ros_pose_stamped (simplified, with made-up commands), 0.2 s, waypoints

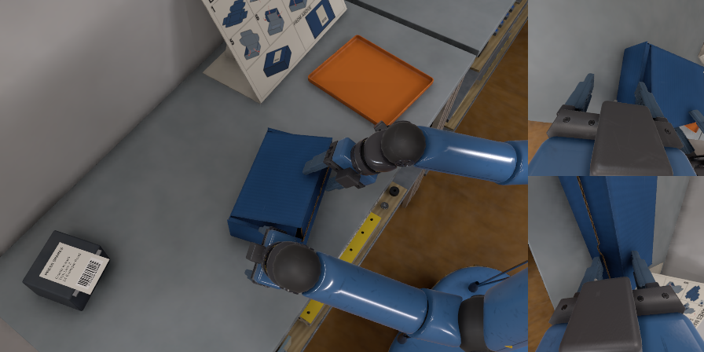R 531 156 902, 58 24 -78, 72 30 62, 54. L 519 358 872, 54 -16 -82, 34 -86 39, 76. Base. Camera 205 636 1818, 38 -37 -85, -74 -67 -4
right_pose: {position: {x: 0.5310, y: 0.1559, z: 0.9017}, orientation: {x: 0.524, y: 0.785, z: 0.274, w: 0.184}}
right_gripper: {position: 0.0539}
left_pose: {position: {x: 0.5187, y: 0.3580, z: 0.8719}, orientation: {x: 0.929, y: 0.223, z: 0.258, w: 0.146}}
left_gripper: {position: 0.0760}
base: {forward: 0.0000, left: 0.0000, turn_left: 0.000}

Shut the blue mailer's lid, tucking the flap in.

right_pose: {position: {x: 0.5266, y: 0.1544, z: 0.8872}, orientation: {x: 0.534, y: 0.799, z: 0.231, w: 0.155}}
left_pose: {position: {x: 0.5171, y: 0.3572, z: 0.8555}, orientation: {x: 0.937, y: 0.218, z: 0.242, w: 0.126}}
left_gripper: {position: 0.0744}
base: {forward: -0.0002, left: 0.0000, turn_left: 0.000}
